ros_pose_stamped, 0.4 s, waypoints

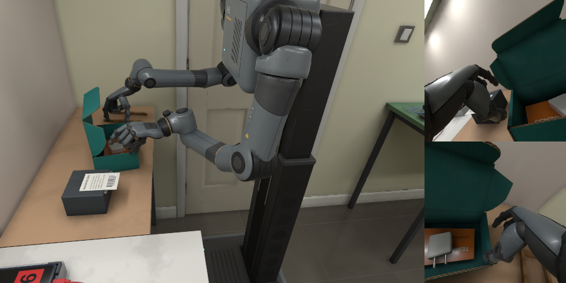R 502 -272 90, 5 28 -96, 94 -35 -5, 39, tips 16 8 124, 27 84 125, 6 44 75, -13 40 67. L 456 -25 112, 66 7 -75, -69 -34 -64, 39, tips 16 -8 123, 27 -84 125, 6 -44 75, -13 -40 67. Base. Camera 328 766 626, -18 -83 -53, -98 17 6
right_pose: {position: {x: 0.5018, y: -0.2715, z: 0.0898}, orientation: {x: -0.815, y: -0.561, z: -0.101, w: 0.103}}
right_gripper: {position: 0.0390}
right_thumb: {thumb_x: 0.0160, thumb_y: 0.0081, thumb_z: 0.1236}
right_index: {index_x: 0.0269, index_y: 0.0836, index_z: 0.1250}
right_middle: {middle_x: 0.0056, middle_y: 0.0437, middle_z: 0.0750}
right_ring: {ring_x: -0.0131, ring_y: 0.0403, ring_z: 0.0667}
left_pose: {position: {x: 0.4558, y: -0.0246, z: 0.1120}, orientation: {x: -0.773, y: 0.525, z: -0.271, w: 0.230}}
left_gripper: {position: 0.0391}
left_thumb: {thumb_x: 0.0163, thumb_y: -0.0081, thumb_z: 0.1235}
left_index: {index_x: 0.0269, index_y: -0.0837, index_z: 0.1254}
left_middle: {middle_x: 0.0056, middle_y: -0.0437, middle_z: 0.0748}
left_ring: {ring_x: -0.0131, ring_y: -0.0401, ring_z: 0.0666}
base: {forward: 0.0000, left: 0.0000, turn_left: 0.000}

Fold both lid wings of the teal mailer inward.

right_pose: {position: {x: 0.5290, y: -0.3008, z: 0.1074}, orientation: {x: -0.777, y: -0.591, z: -0.155, w: 0.151}}
right_gripper: {position: 0.0389}
right_thumb: {thumb_x: 0.0160, thumb_y: 0.0084, thumb_z: 0.1238}
right_index: {index_x: 0.0268, index_y: 0.0839, index_z: 0.1251}
right_middle: {middle_x: 0.0056, middle_y: 0.0434, middle_z: 0.0752}
right_ring: {ring_x: -0.0131, ring_y: 0.0403, ring_z: 0.0671}
left_pose: {position: {x: 0.4534, y: -0.0320, z: 0.1040}, orientation: {x: -0.845, y: 0.475, z: -0.215, w: 0.119}}
left_thumb: {thumb_x: 0.0164, thumb_y: -0.0080, thumb_z: 0.1235}
left_index: {index_x: 0.0272, index_y: -0.0835, index_z: 0.1254}
left_middle: {middle_x: 0.0056, middle_y: -0.0438, middle_z: 0.0742}
left_ring: {ring_x: -0.0132, ring_y: -0.0401, ring_z: 0.0667}
base: {forward: 0.0001, left: 0.0000, turn_left: 0.000}
